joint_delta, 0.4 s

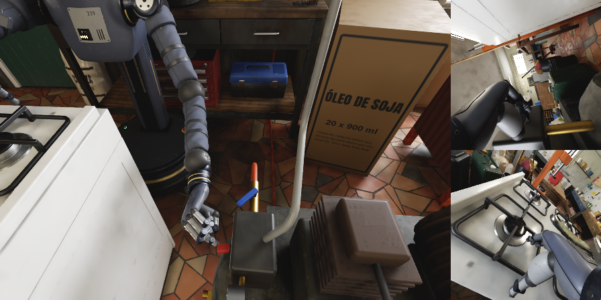R joints 91 9 -67 82 52 -98 62, 610 22 917, 0 0 -100, 100 0 0, 96, tips 15 -12 123, 21 106 124, 4 106 125, -13 107 122, -28 104 102. L joints 35 27 -5 53 -4 -3 -39, 759 525 689, 62 73 -28, -78 57 -26, 0, tips 21 -44 80, 18 -47 124, 6 -44 74, -10 -40 66, -22 -38 60. Torso joints 482. Camera 969 589 1229, -68 -10 -73, -10 99 -4

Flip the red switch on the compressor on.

L562491485393487555491500t500500500i499500500m500500500r500500500l500500500
